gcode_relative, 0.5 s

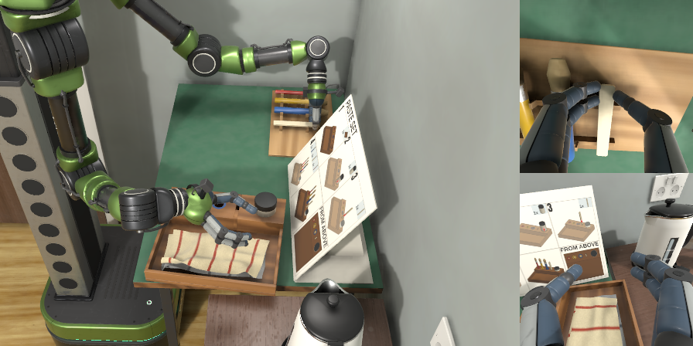R 494 -417 186, 93 -16 -32, -17 -99 0, 69, tips 0 -44 145, 12 42 147, -12 43 146. L 703 169 32, 7 0 -100, -6 -100 0, 16, tips 0 18 145, 12 -16 146, -12 -16 147. Base. Camera 499 -1165 1017, 2 74 -67, 100 1 3

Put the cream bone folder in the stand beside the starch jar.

T1 G91 G1 X0.0 Y0.0 Z0.0 A0.0 B0.0 C0.0 S69.9
T2 G91 G1 X-12.3 Y-25.0 Z55.7 A-0.4 B-7.7 C0.6 S1.4
